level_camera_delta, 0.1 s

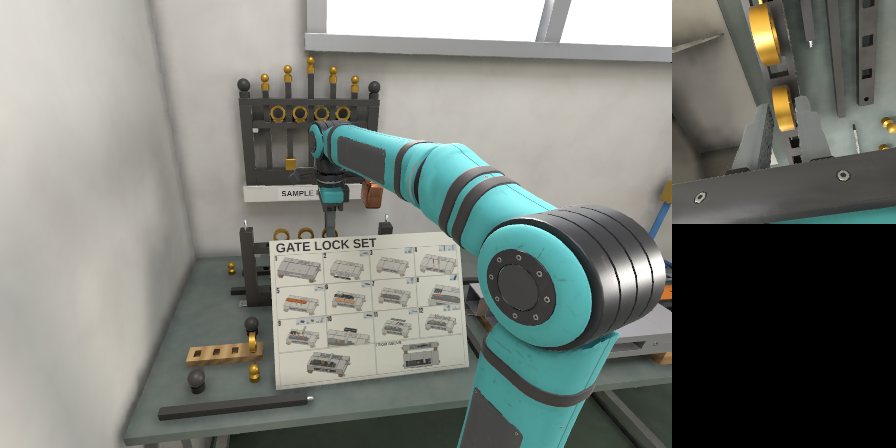R -5 398 772, 1 100 -1, -15 1 99, 22. Base. Camera 615, 1 44 90, 100 -3 0

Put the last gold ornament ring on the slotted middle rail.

R500496500500500500500 B500500500
